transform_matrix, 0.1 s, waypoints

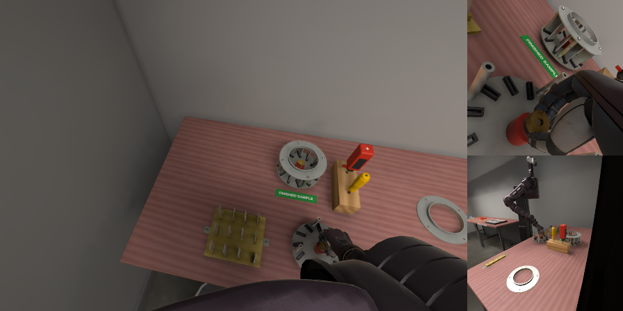R 188 -331 72, 0 0 -100, 98 -18 0, 19, tips 11 20 104, 20 53 105, 5 52 105, -8 33 51, -17 33 46. Base. Head -14 56. Camera 117 -21 797, 54 -13 -83, -23 -97 0
matrix: 0.180 0.984 0.003 0.188 0.984 -0.180 0.002 -0.331 0.003 0.003 -1.000 0.072; gripper: 0.019; thumb: 0.011 0.020 0.104; index: 0.020 0.053 0.105; middle: 0.005 0.052 0.105; ring: -0.008 0.033 0.051; little: -0.017 0.033 0.046
base: 0.000 0.000 0.000
head: -0.236 0.986

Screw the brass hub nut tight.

matrix: 0.772 0.635 0.004 0.187 0.635 -0.772 0.002 -0.329 0.004 0.001 -1.000 0.072; gripper: 0.007; thumb: 0.011 0.019 0.104; index: 0.021 0.054 0.105; middle: 0.005 0.053 0.105; little: -0.017 0.033 0.047
